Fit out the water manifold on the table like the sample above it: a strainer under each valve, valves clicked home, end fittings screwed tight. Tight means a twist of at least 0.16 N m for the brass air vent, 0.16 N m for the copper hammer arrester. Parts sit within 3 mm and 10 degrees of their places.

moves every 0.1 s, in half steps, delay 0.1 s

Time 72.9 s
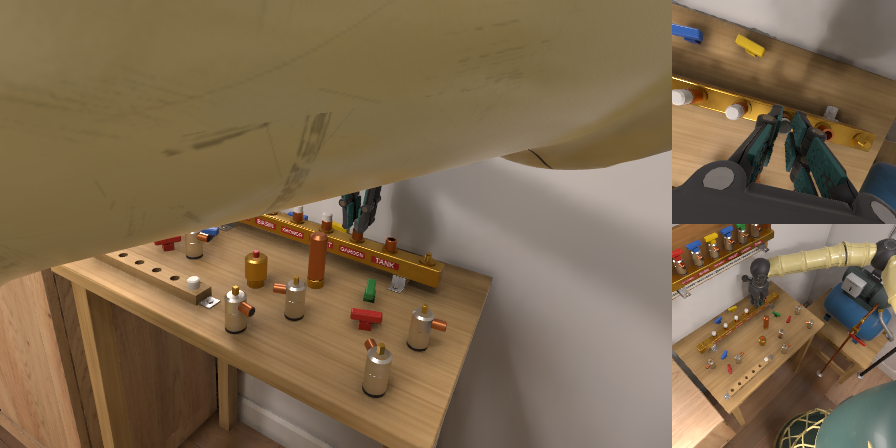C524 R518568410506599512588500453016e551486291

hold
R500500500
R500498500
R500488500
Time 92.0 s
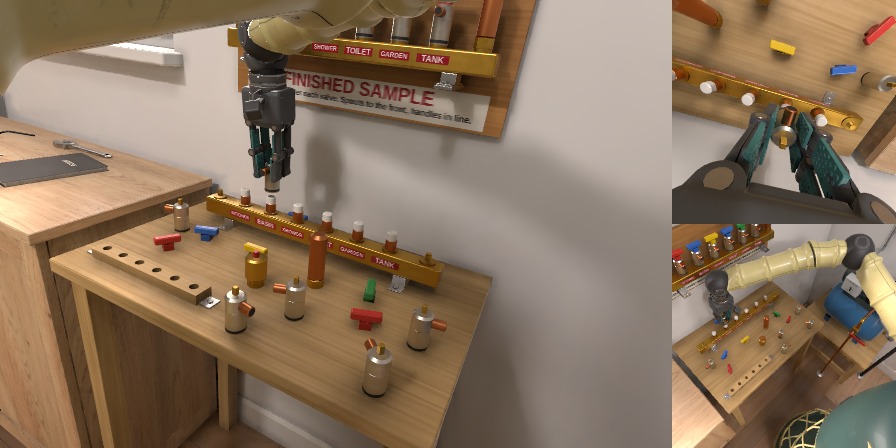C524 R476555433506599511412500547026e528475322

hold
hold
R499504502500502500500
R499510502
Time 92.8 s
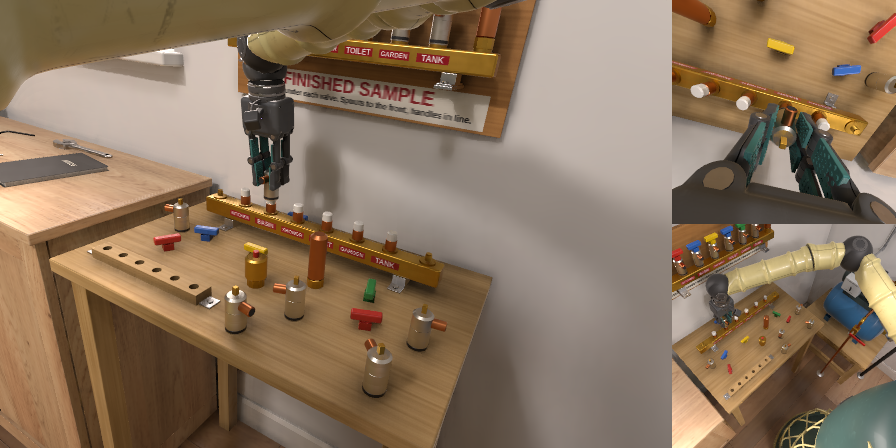C524 R475561433506599511412500548026e527478323

R500518500
R500514500
hold
hold
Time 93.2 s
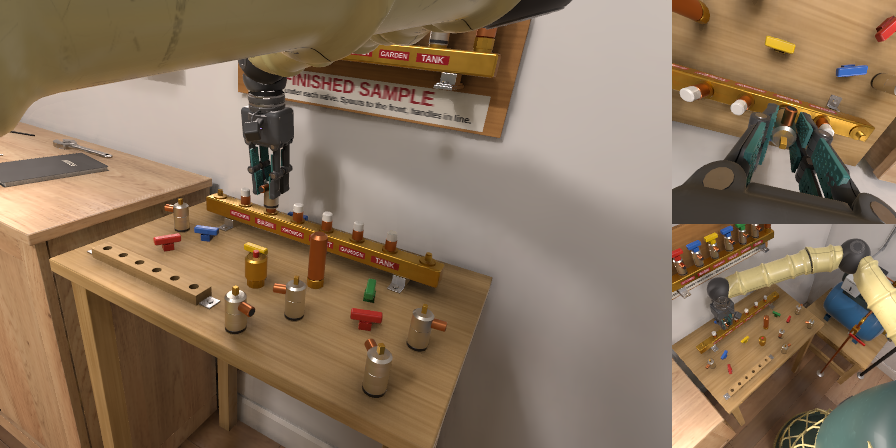C524 R475564433506599511412500548026e528481323

hold
R498508499
R498516499
R498520499
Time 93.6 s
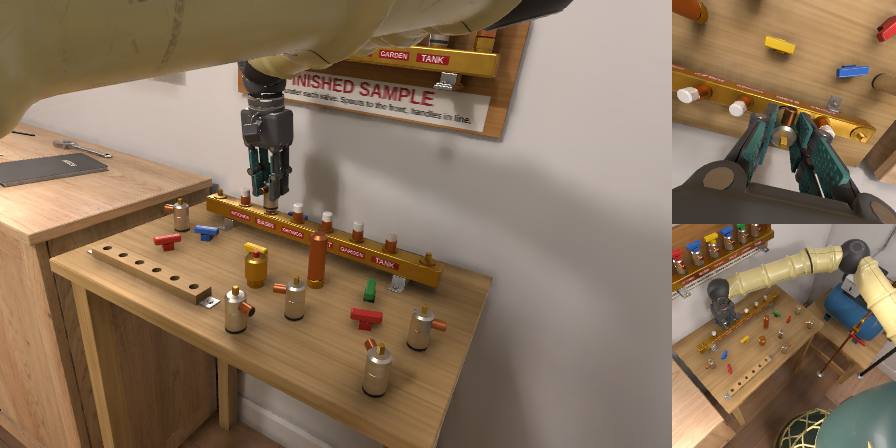C524 R475566433506599511412500548026e528481324

R498516499
R497516500
hold
hold
R498504499
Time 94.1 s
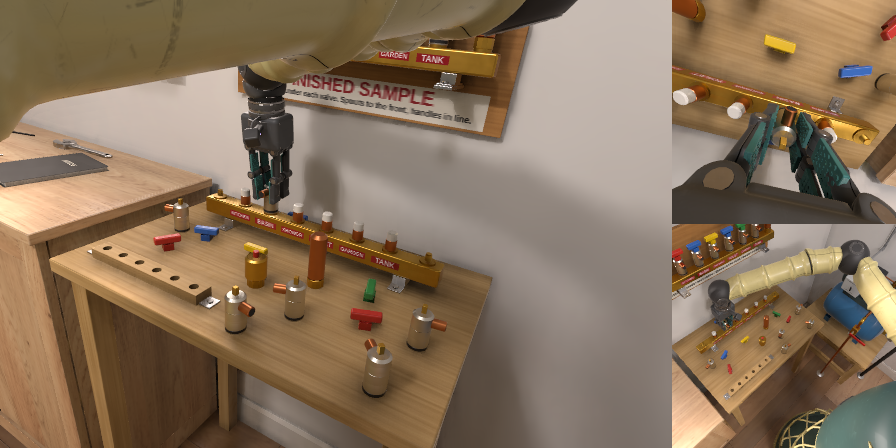C524 R475566433506599511412500548026e528482324

R498496499
R497492500
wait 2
R497494500
R497496500500500500514
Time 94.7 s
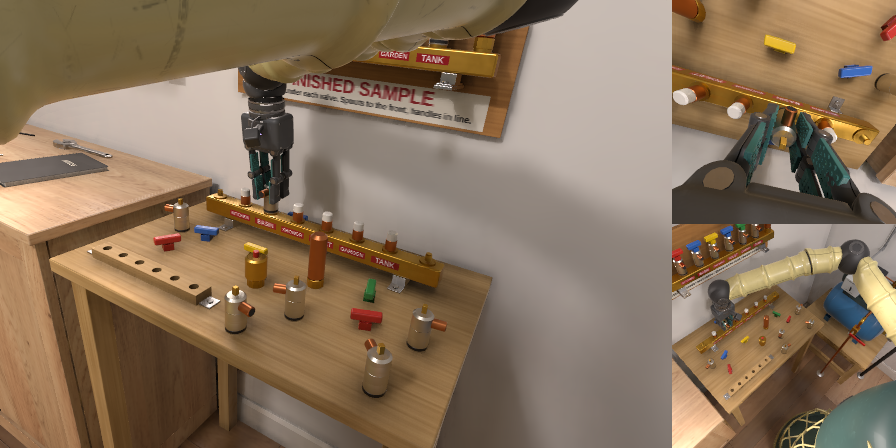C524 R475566433506599511412500548026e528481323

hold
R498498499
hold
R500498500
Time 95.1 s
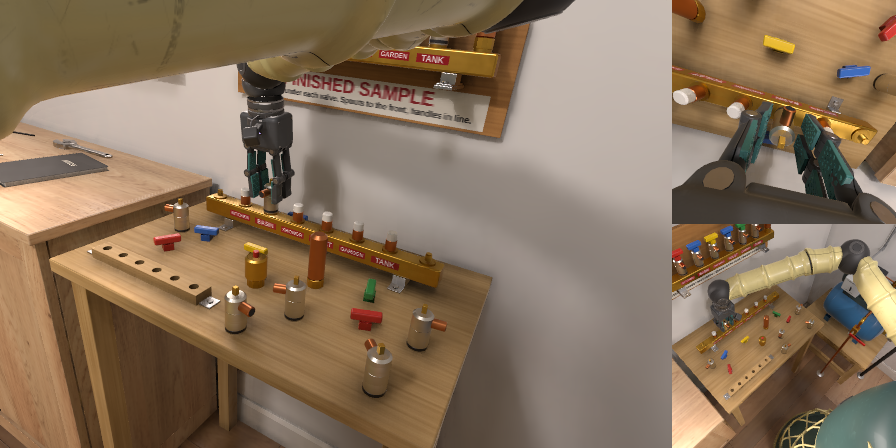C524 R475566433506599511412500548041e528481323

R500486500
R500472500
R501462498500496500500
R500456497497490500500
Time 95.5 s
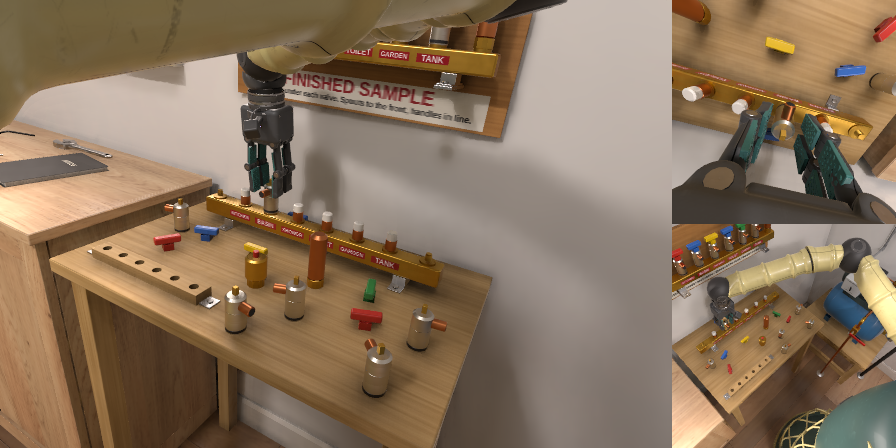C524 R475559433505599511411500546041e528479323

R486460498494470500500
R466470497493446499500
R440484496490426499500
R422492499487414500500e471516533
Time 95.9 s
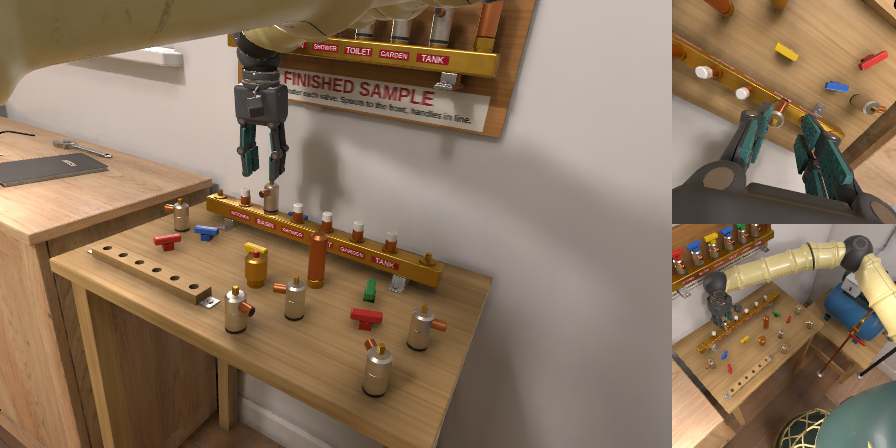C524 R468554432502600507401502510041e526477325

R415502501487408497500e462524544
R415508501488404495506
R416512499488404495500
R416516499490404494500
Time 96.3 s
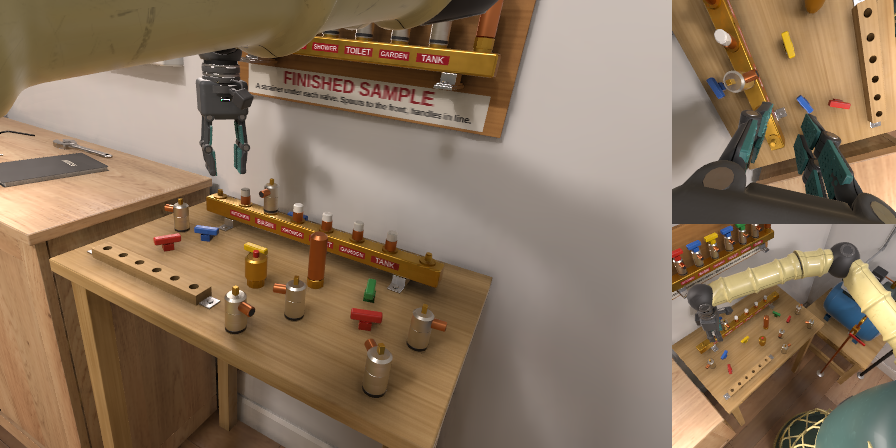C524 R449555432503600499419502441047e516481334

R418524501491408492500
R424530503491416492500
R442536503492432494500
R463538500497450495500
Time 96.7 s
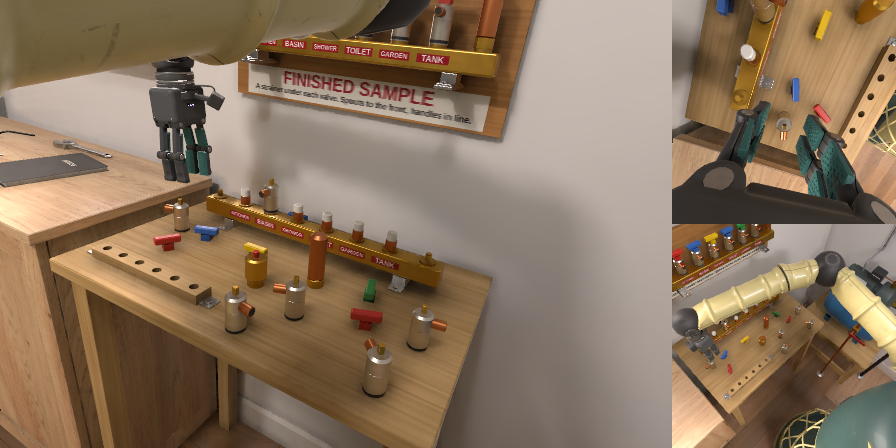C524 R433562432510599497470500405047e505485344

R483530499500474497500
R496518499
R500510500500500500500
R500506500
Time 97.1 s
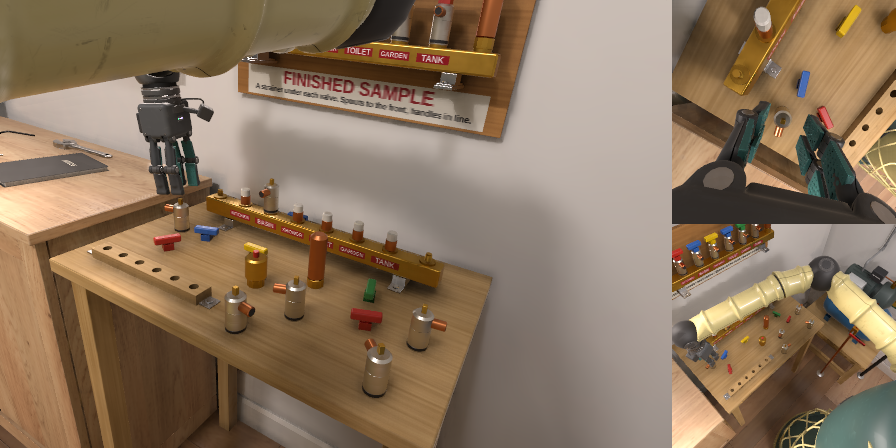C524 R431567432512599498481500402047e503487345

hold
hold
hold
R499512502
R497528500
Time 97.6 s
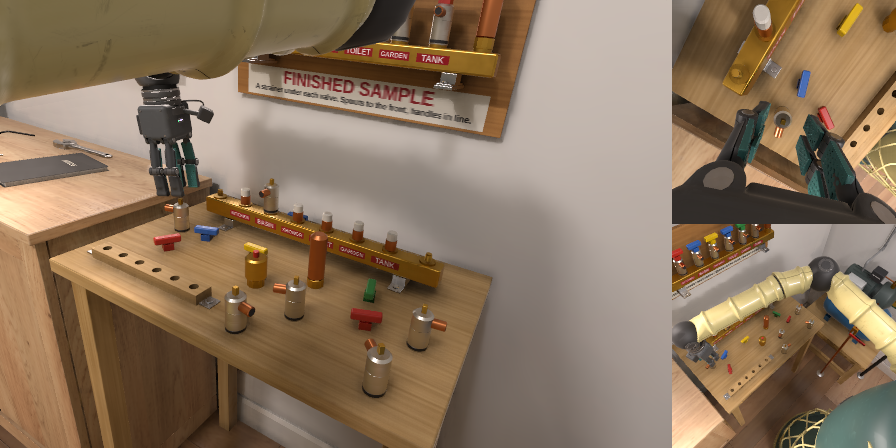C524 R431568432512599498481500402047e503487345

R498546499
R500556500
R500546500
R498528499500500500473
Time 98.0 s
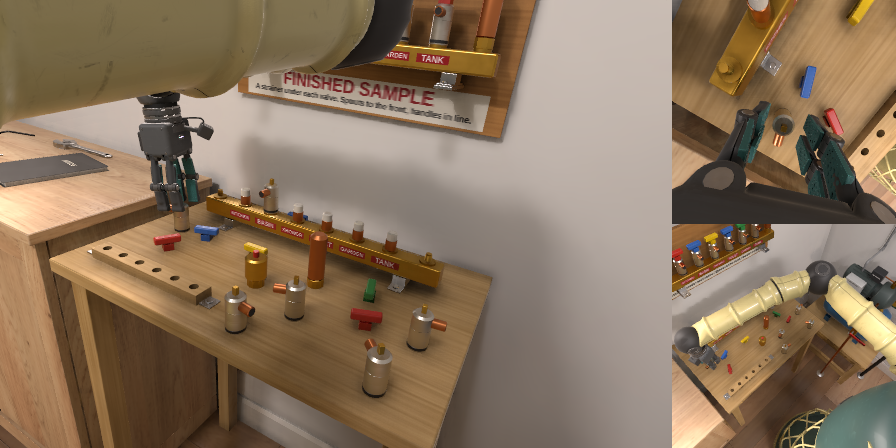C524 R431578432512599498481500402047e502493346

R500514500
R500504500
hold
hold
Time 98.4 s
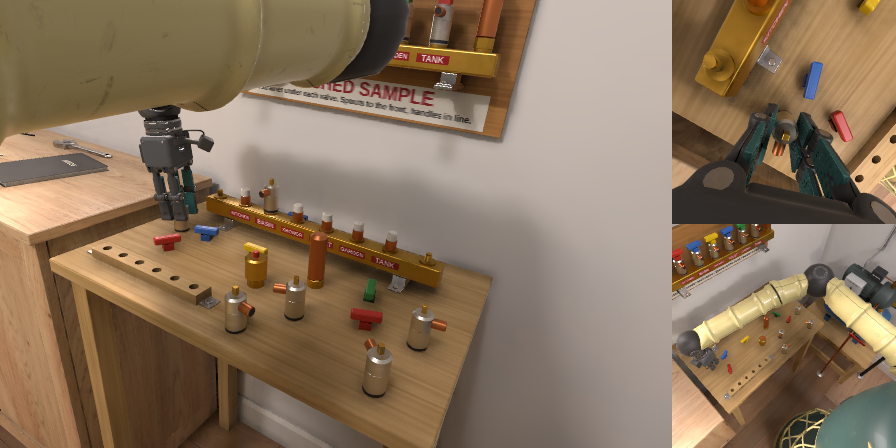C524 R431580432512599498481500402027e502494347

hold
R501498498500498500492
R503488500
R504474501500494500500
R516458506500476500500
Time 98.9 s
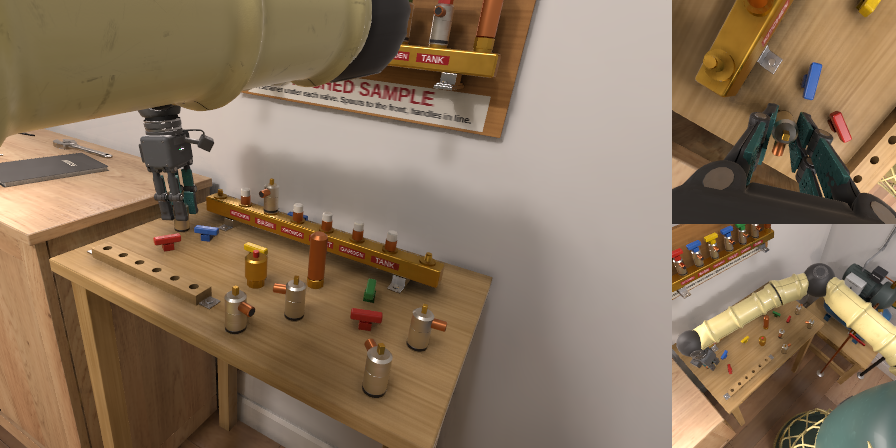C524 R431579432512599498482500402027e503492346

R533446510500458500500e523478483
R554438514500438500500e536480473
R569434517500424500500
R574436518500418500500
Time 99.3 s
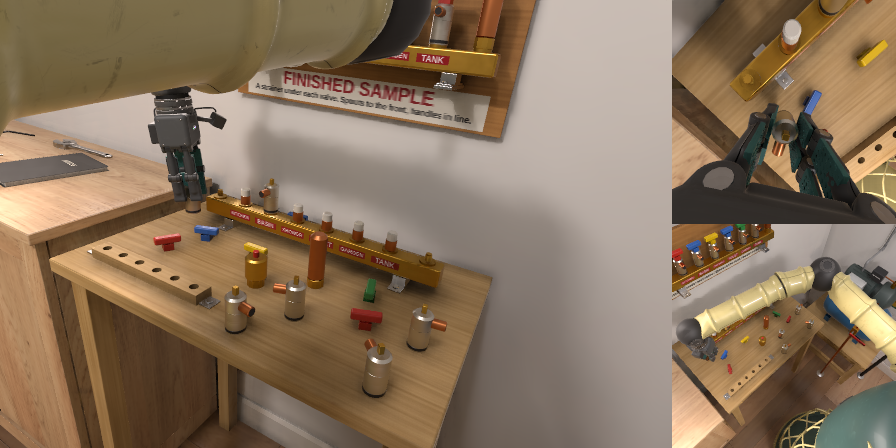C524 R440567435512599503521501402027e510487340

R574442518500418500500
R569450517498424499500
R565458516498432499500
R545478512500444500500
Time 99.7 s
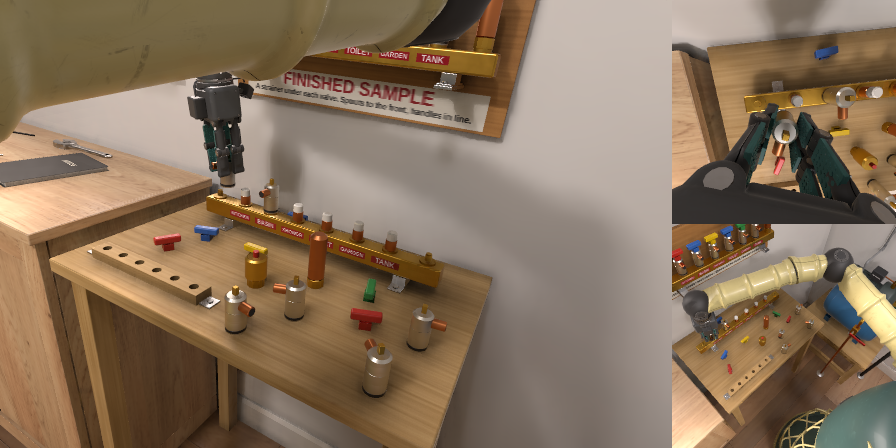C524 R456554439508599509573500431027e519484333

R525498508500458500500
R510510503498476499500
R502512501
R498510499
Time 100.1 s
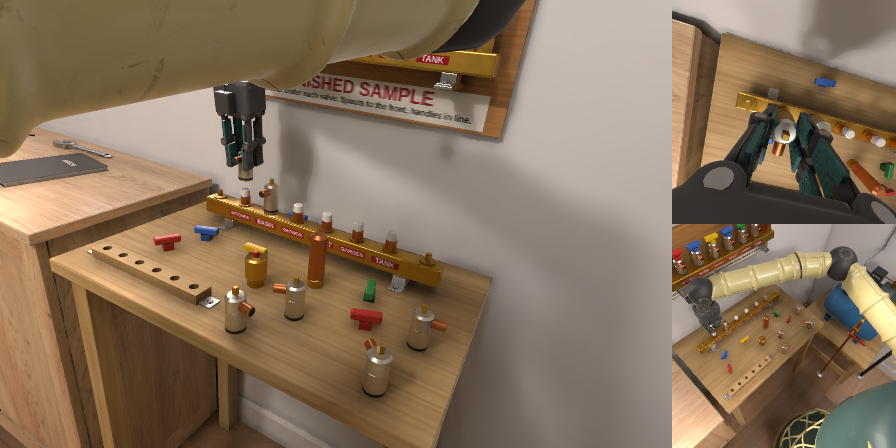C524 R461554440505599510588500453027e520486332

R500506500
hold
hold
hold
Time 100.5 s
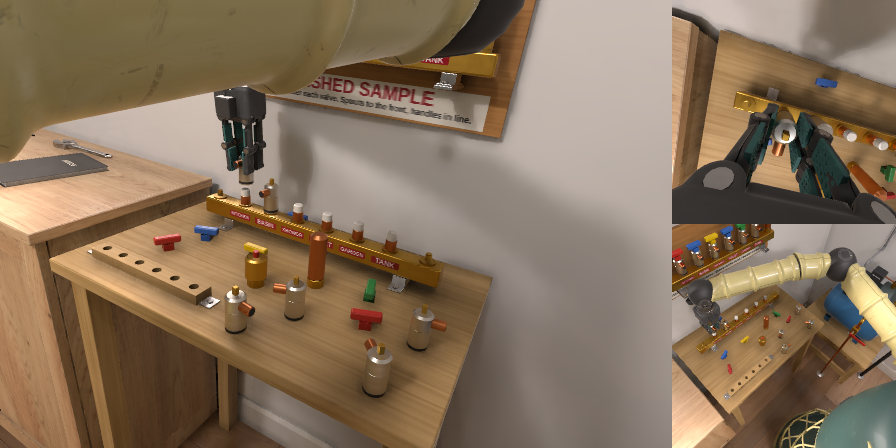C524 R461555441506599510588500453027e520487332

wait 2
R498504499
R500512497
R501518498
R500522500
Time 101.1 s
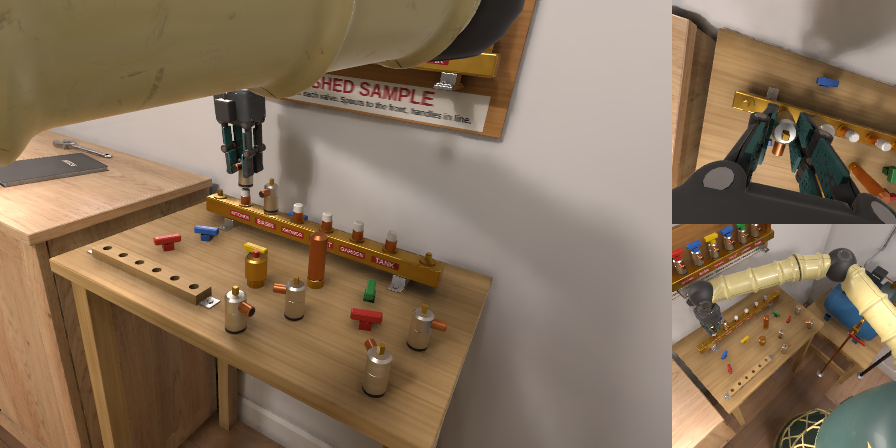C524 R462558440506599510588500452027e521488332

R498522499
R498522499
R500518500
R500514500
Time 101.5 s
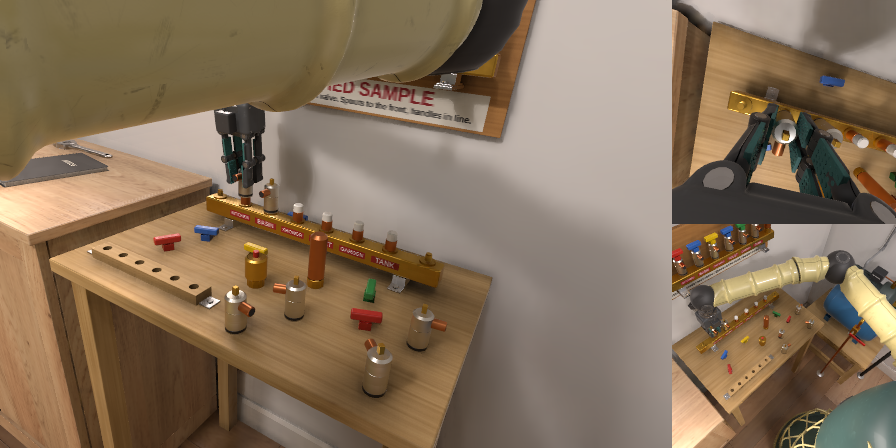C524 R461563440506599510588500452027e521490332

hold
hold
hold
hold
R500508500
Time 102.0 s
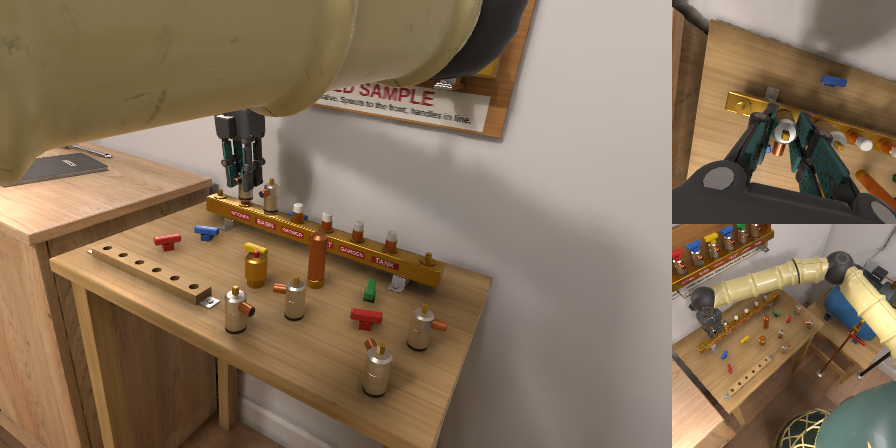C524 R461564440506599510588500452027e521491332

R498516499
R498518499
R498516499e503518500
R498514499500500500500e502516501
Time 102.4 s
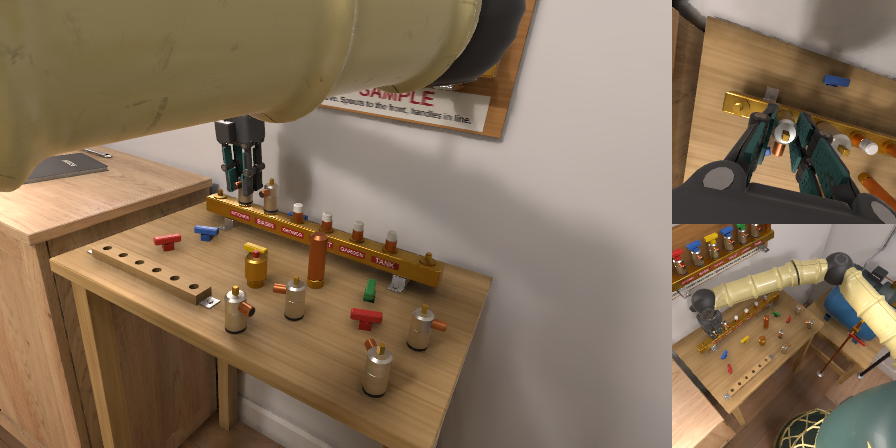C524 R461566440506599511588500452027e521493333

hold
hold
hold
R500504497
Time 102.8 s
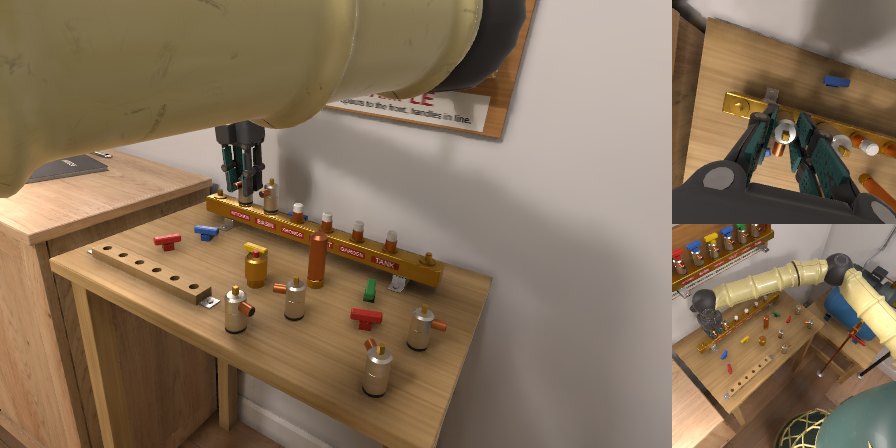C524 R461566440506599511588500452027e521493333

R500496497
R500494497
hold
hold
R498496499
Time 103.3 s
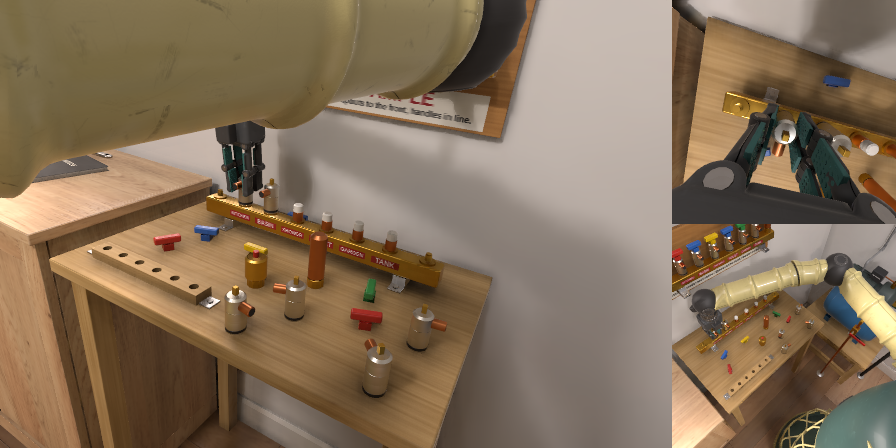C524 R461566440506599511588500452027e521493332

R498498499500500500515
R500498497500500500513
hold
R500500500
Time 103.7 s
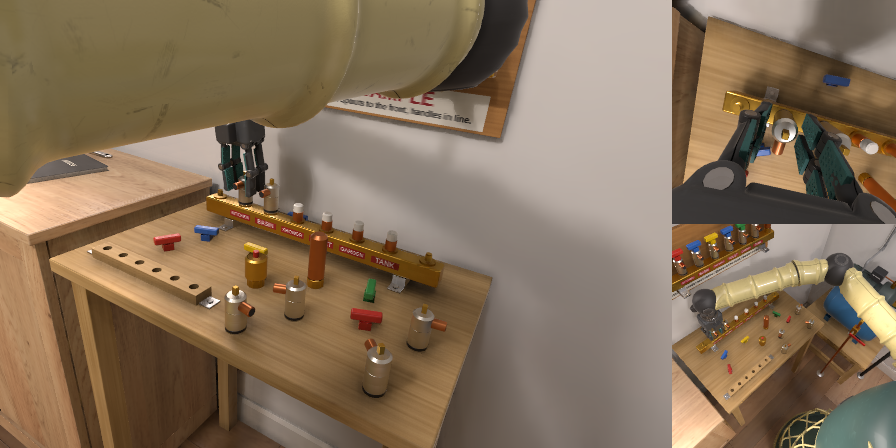C524 R461566440506599511588500452040e521493332

hold
R500486500
R498470499
R497456495
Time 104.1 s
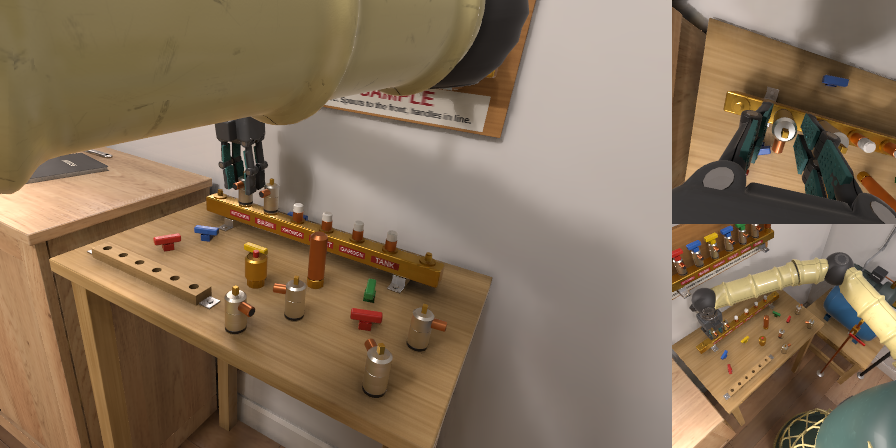C524 R461563440506599511588500452040e521491332

R496450486
R499458457499508502500
R507474424499518502500
R515488397495536503500
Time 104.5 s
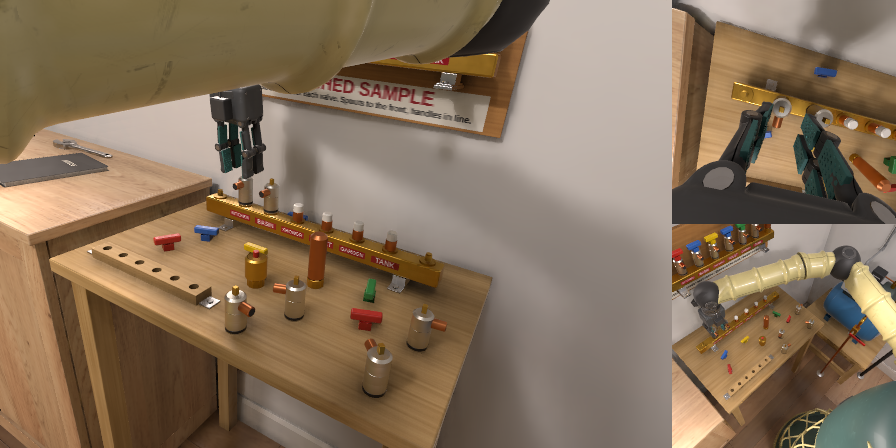C524 R462554431506599510585500447040e527485326

R518494384493556505506
R520500378494570508500
R521506376494576510500e562498419
R523510378492582512500e560504414
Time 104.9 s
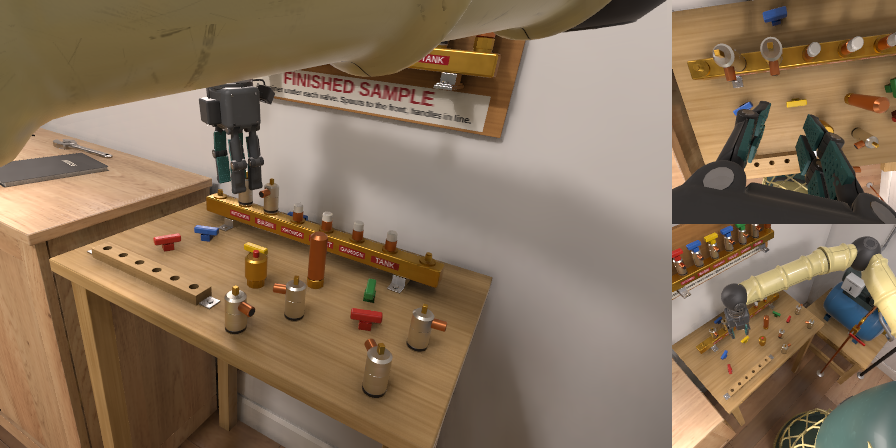C524 R466554404504600504549502413046e540481309

R525514379494586513500e558504407
R523516378495586515500
R522518379497584513500
R522522385500580513500
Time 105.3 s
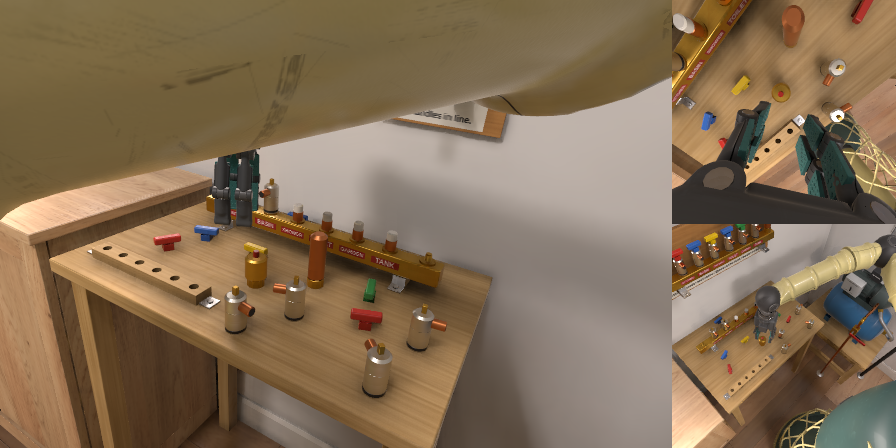C524 R471557378496600502486502401046e552482287

R520526396500576513500e544518390
R515530421501562511500e530526415
R509532450501546508500
R502526476499526504500
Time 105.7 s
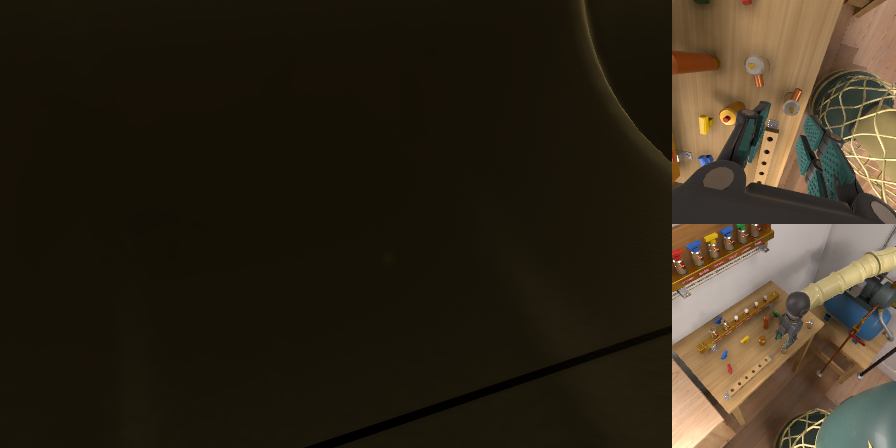C524 R475564360490599508442501418046e560486267

R498520493
R500512500500502500500
R502506501
R500502500
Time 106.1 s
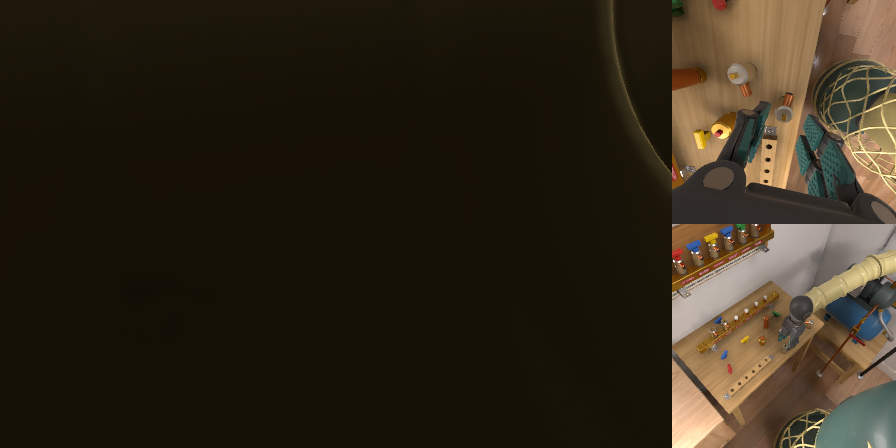C524 R475567359490599508439500421046e560487267

hold
hold
R500514500
R500530500
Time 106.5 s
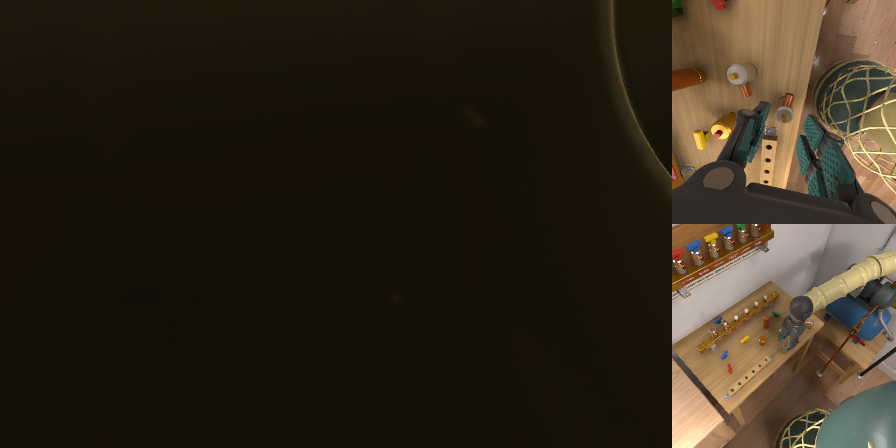C524 R475568359490599508439500421046e560488267

R500546500
R500554500
R500546500e499530510
R498530499500500500473e499522507
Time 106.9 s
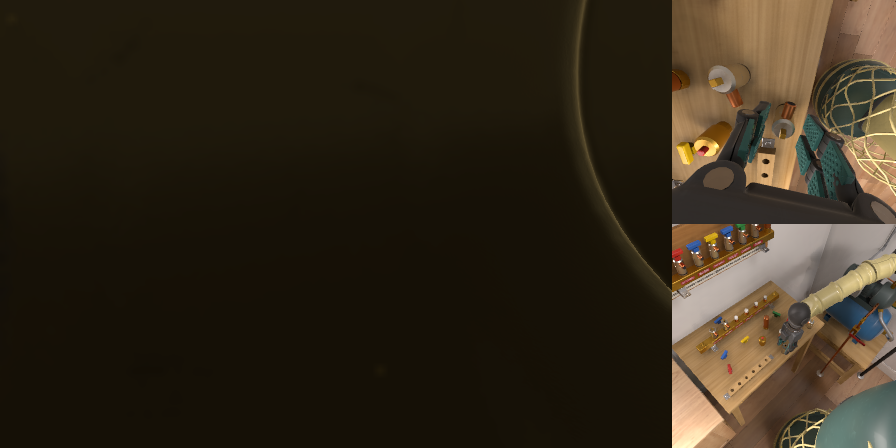C524 R475578359490599507439500421046e560493269

R498514499e500510500
hold
hold
R499498502
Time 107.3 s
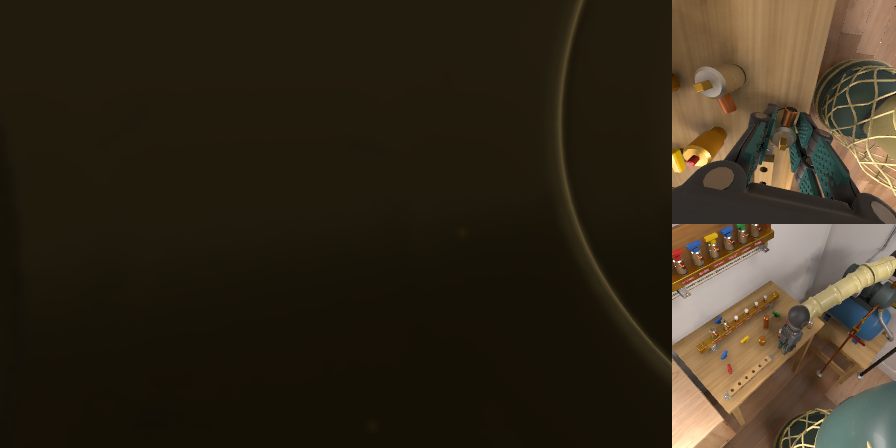C524 R475580359490599508439500421027e560495269

hold
R500496500
R500486500
R502474504
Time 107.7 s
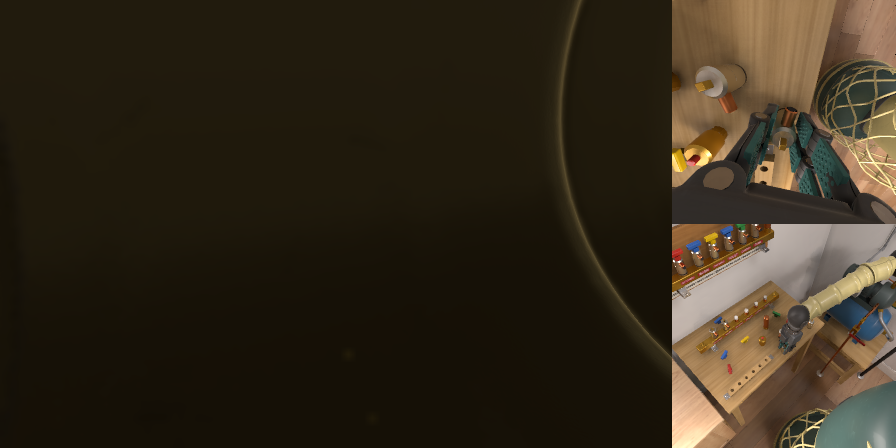C524 R475578359490599508439500421027e560494268

R508458528
R515446553498504499500
R520444578498518499500e486474541
R522448595501534498500
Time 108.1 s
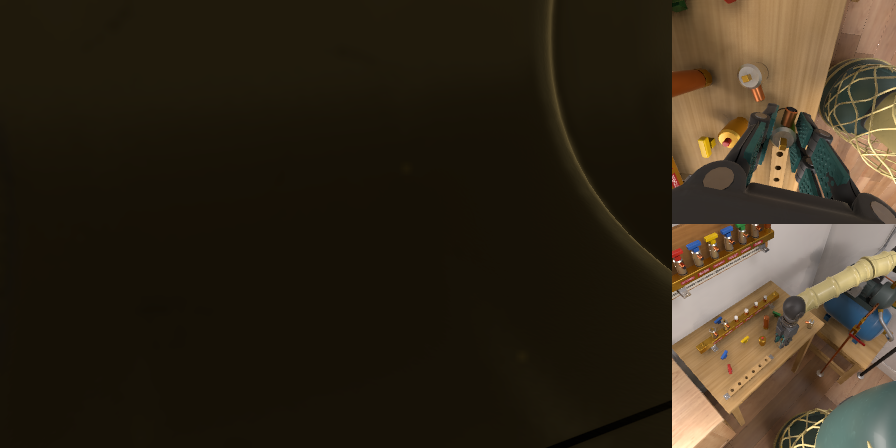C524 R479567372491599508431499427027e558488274

R524452602501550498500
R524456605501562498500
R523460609501572498500
R524464610501578498500e464478569
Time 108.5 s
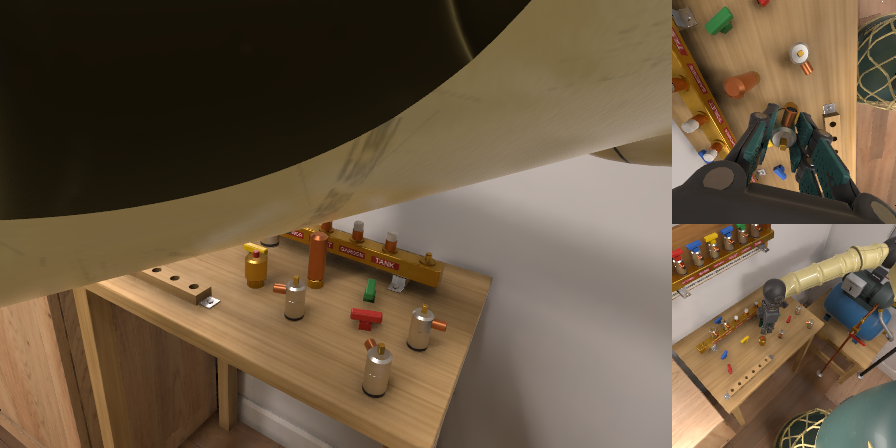C524 R483559393495599510408499462027e552481288

R523466609501580498500
R523472606503580497500
R521476599503574497500
R515484587503564497500
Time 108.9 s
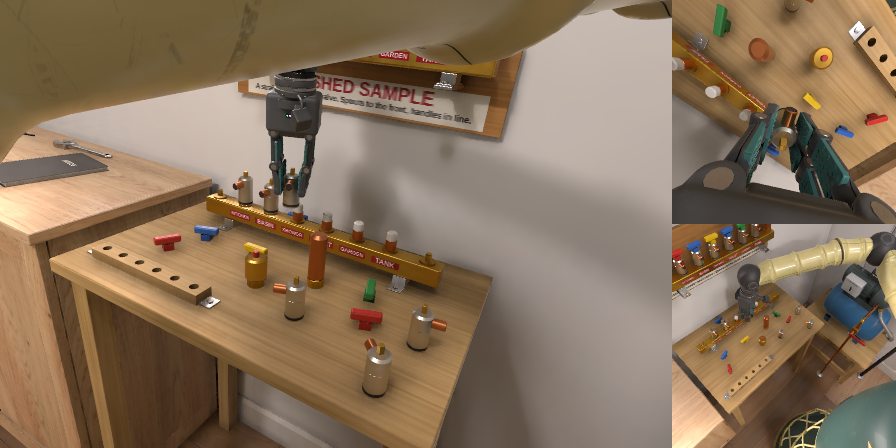C524 R489552419503599510403500526027e542477304

R510498559504550498500
R504510532503538500500
R502514513501522498500
R500514503
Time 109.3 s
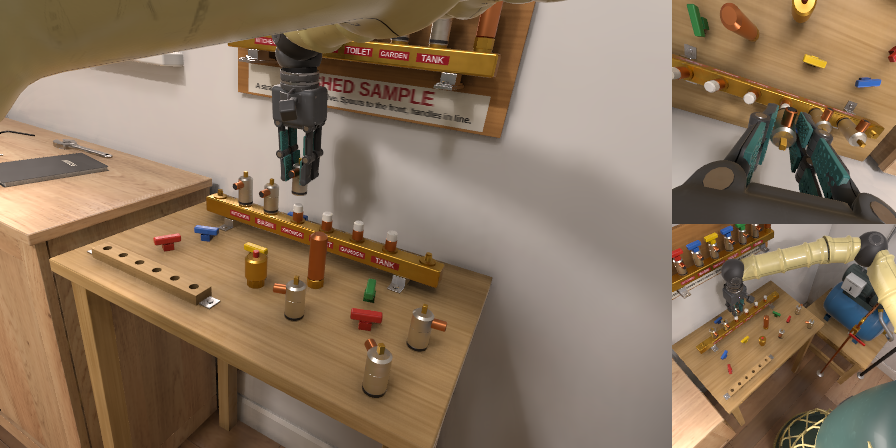C524 R490554425506599510412500547027e537476312

R500510500
R500506500
hold
hold
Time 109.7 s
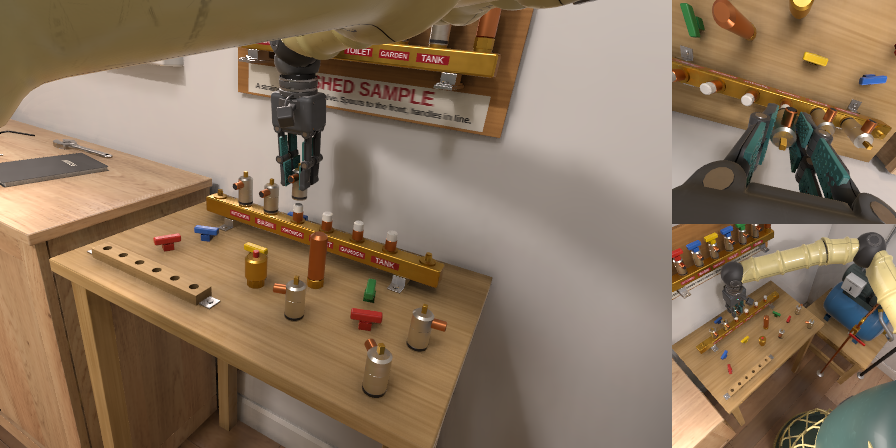C524 R489555425506599510412500547027e536477312

hold
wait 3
R500504500
R499510502
R497518500500502500500
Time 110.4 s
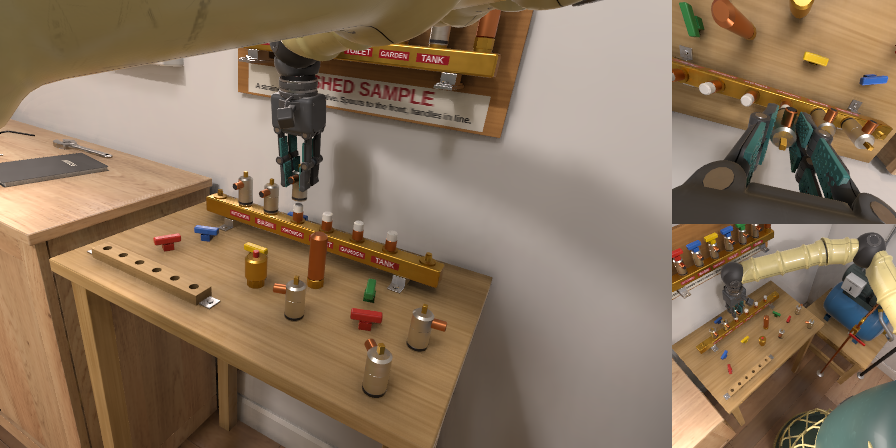C524 R489557425506599510412500547027e536477312

R497522500
R500522500
R500522500
R498518499
